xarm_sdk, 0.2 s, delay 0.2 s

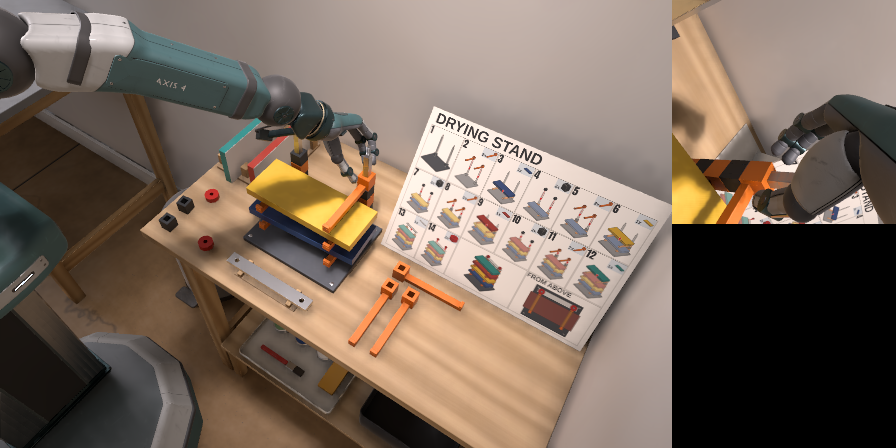R 452 611 192, 50 1 -87, -3 100 0, 38, tips 16 19 125, 24 72 125, 7 72 125. Base. Camera 790 39 874, -35 51 -79, 82 57 1
arm.set_servo_cartesian([452.5, 611.0, 191.9, -179.9, 29.8, -178.3])
arm.set_gripper_position(336)
arm.move_thumb(15.7, 19.1, 124.7)
arm.move_index(23.6, 71.9, 125.3)
arm.move_middle(7.0, 72.2, 125.4)
base.move(0.0, 0.0, 0.0)

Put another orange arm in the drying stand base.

arm.set_servo_cartesian([414.4, 572.1, 210.4, -179.9, 29.1, -177.8])
arm.set_gripper_position(323)
arm.move_thumb(15.4, 21.0, 124.7)
arm.move_index(23.6, 72.5, 125.5)
arm.move_middle(6.9, 72.1, 125.5)
base.move(-0.1, 0.0, 0.0)
